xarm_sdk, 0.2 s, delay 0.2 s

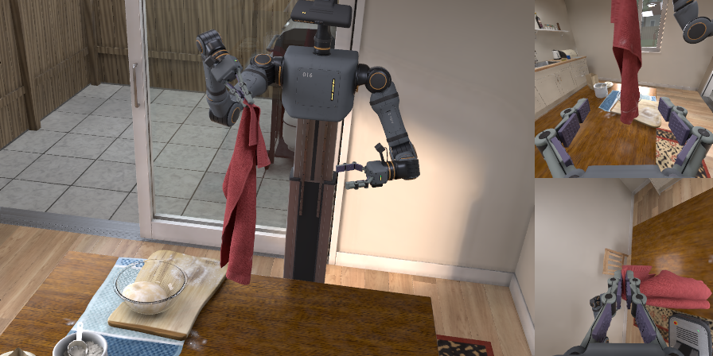R 633 -178 778, 54 62 -57, 5 -70 -72, 4. L 543 118 516, 30 -95 -10, -95 -31 0, 106. Camera 2259 110 1376, -88 -12 -46, -15 99 4
right.set_servo_cartesian([632.6, -178.4, 778.1, -128.3, -24.1, -23.1])
right.set_gripper_position(35)
left.set_servo_cartesian([543.3, 118.5, 516.0, 179.5, -84.0, -71.7])
left.set_gripper_position(850)

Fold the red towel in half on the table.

right.set_servo_cartesian([632.3, -141.8, 755.8, -129.5, -26.0, -12.3])
right.set_gripper_position(0)
left.set_servo_cartesian([543.2, 119.0, 516.0, 179.7, -84.0, -71.9])
